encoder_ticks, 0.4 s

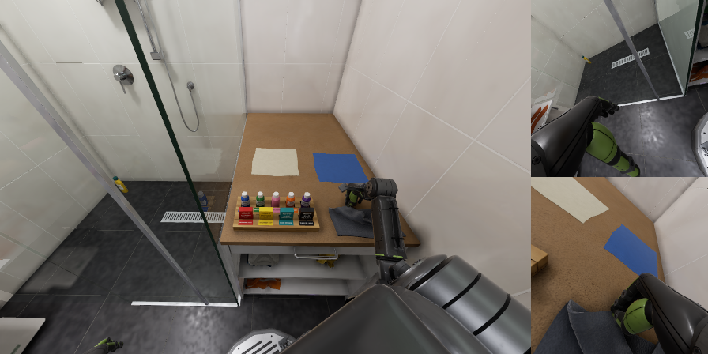R joints -1 25 41 100 22 -79 -1, 366 -572 835, 0 0 -100, 83 -56 0, 0, tips 15 39 121, 21 45 124, 5 43 123, -12 47 122, -28 49 109. L joints -30 42 -3 120 22 -58 26, 280 321 724, -17 0 -99, -99 0 17, 96, tips 15 12 123, 21 -106 124, 4 -106 125, -13 -107 122, -28 -104 102. Torso joints 444. Base. Head -27 42. Camera 93 -37 1421, 66 -34 -67, -45 -89 0
2042,2336,2517,3188,2294,1151,2040,0,15,39,121,21,45,124,5,43,123,-12,47,122,-28,49,109,1707,2527,2018,3418,2303,1390,2341,96,15,12,123,21,-106,124,4,-106,125,-13,-107,122,-28,-104,102,444,0,0,2048,1741,2525

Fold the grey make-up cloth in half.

2035,2335,2528,3249,2292,1118,2058,0,18,61,111,19,30,116,5,38,120,-12,47,122,-28,50,109,1707,2527,2018,3418,2303,1390,2341,96,15,12,123,21,-106,124,4,-106,125,-13,-107,122,-28,-104,102,444,0,0,2048,1739,2524
